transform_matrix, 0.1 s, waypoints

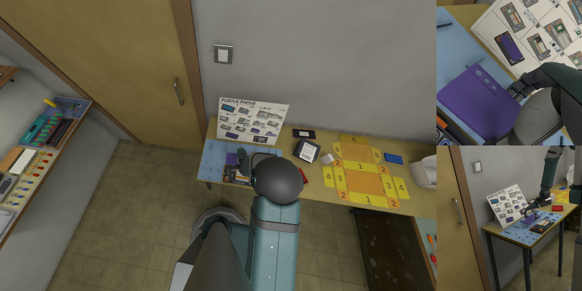R 5 538 57, 2 0 -100, -10 99 0, 71, tips 15 2 125, 21 88 125, 4 88 126. Base. Head 100 66. Camera -71 233 908, -7 40 -91, 98 18 0
matrix: -0.995 -0.101 0.018 0.005 -0.101 0.995 0.004 0.538 -0.018 0.003 -1.000 0.057; gripper: 0.071; thumb: 0.015 0.002 0.125; index: 0.021 0.088 0.125; middle: 0.004 0.088 0.126
base: 0.000 0.000 0.000
head: 1.752 1.151

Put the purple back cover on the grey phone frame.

matrix: -0.995 -0.094 0.024 0.013 -0.094 0.996 0.004 0.502 -0.024 0.002 -1.000 0.055; gripper: 0.056; thumb: 0.016 0.022 0.124; index: 0.020 0.074 0.125; middle: 0.004 0.081 0.125
head: 1.749 1.150
